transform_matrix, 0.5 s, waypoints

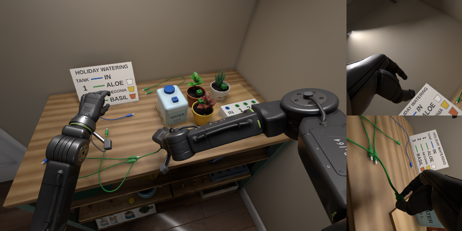R 458 27 84, 26 -17 -95, 66 75 5, 2, tips 13 30 104, 13 52 106, 6 37 55, -8 36 48, -18 34 44. L 532 213 251, 85 -4 -53, -52 20 -83, 14, tips 13 -21 105, 13 -58 105, 6 -37 62, -8 -33 55, -18 -34 49. Base. Head -1 48. Camera 133 0 609, 67 -1 -74, -2 -100 0
right matrix: -0.708 0.656 0.262 0.458 0.636 0.753 -0.168 0.027 -0.308 0.048 -0.950 0.084; gripper: 0.002; thumb: 0.013 0.030 0.104; index: 0.013 0.052 0.106; middle: 0.006 0.037 0.055; ring: -0.008 0.036 0.048; little: -0.018 0.034 0.044
left matrix: -0.138 -0.515 0.846 0.532 -0.979 0.198 -0.040 0.213 -0.147 -0.834 -0.532 0.251; gripper: 0.014; thumb: 0.013 -0.021 0.105; index: 0.013 -0.058 0.105; middle: 0.006 -0.037 0.062; ring: -0.008 -0.033 0.055; little: -0.018 -0.034 0.049
base: 0.000 0.000 0.000
head: -0.018 0.829

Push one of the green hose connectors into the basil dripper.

right matrix: -0.574 0.803 0.161 0.480 0.819 0.562 0.119 0.013 0.005 0.200 -0.980 0.193; gripper: 0.000; thumb: 0.014 0.039 0.101; index: 0.015 0.041 0.103; middle: 0.006 0.038 0.054; ring: -0.008 0.036 0.047; little: -0.018 0.035 0.043
left matrix: -0.138 -0.515 0.846 0.532 -0.979 0.198 -0.039 0.212 -0.148 -0.834 -0.532 0.251; index: 0.013 -0.059 0.106; middle: 0.006 -0.037 0.061
